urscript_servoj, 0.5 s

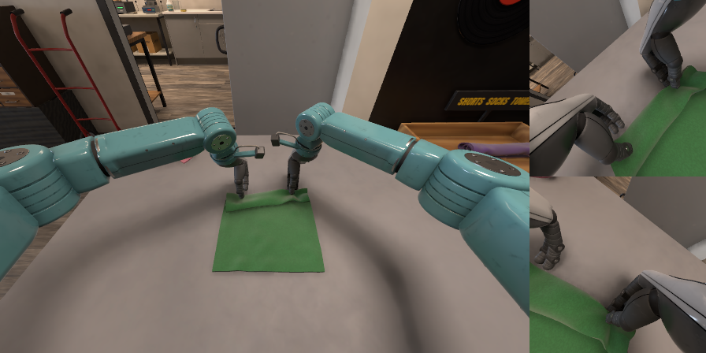R joints 91 14 -83 59 75 -79 50, 611 -79 840, -46 12 -88, 89 -3 -46, 0, tips 15 36 125, 21 50 125, 3 50 126. L joints 94 22 -87 82 68 -74 63, 588 63 858, -29 -8 -95, -96 4 29, 28, tips 15 -25 124, 21 -68 126, 4 -68 125. Torso joints 224. Base. Head 0 43. Camera 186 0 1283, 73 0 -68, 0 -100 0
servoj([1.5916, 0.2493, -1.4437, 1.0314, 1.3121, -1.3784, 0.8697]) # right
rq_move(255) # right
set_thumb([0.015, 0.036, 0.125]) # right
set_index([0.021, 0.050, 0.125]) # right
set_middle([0.003, 0.050, 0.126]) # right
servoj([1.6374, 0.3756, -1.5271, 1.4244, 1.1792, -1.2954, 1.0934]) # left
rq_move(181) # left
set_thumb([0.015, -0.025, 0.124]) # left
set_index([0.021, -0.068, 0.126]) # left
set_middle([0.004, -0.068, 0.125]) # left
set_torso([0.224])
set_base([0.000, 0.000, 0.0000])
set_head([0.0002, 0.7489])

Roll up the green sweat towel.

set_thumb([0.020, 0.071, 0.108]) # right
set_index([0.019, 0.027, 0.114]) # right
set_middle([0.005, 0.038, 0.119]) # right
servoj([1.6097, 0.4515, -1.5662, 1.6380, 0.9579, -1.2467, 1.2794]) # left
rq_move(180) # left
set_middle([0.004, -0.068, 0.126]) # left
set_base([0.000, 0.000, -0.0001])
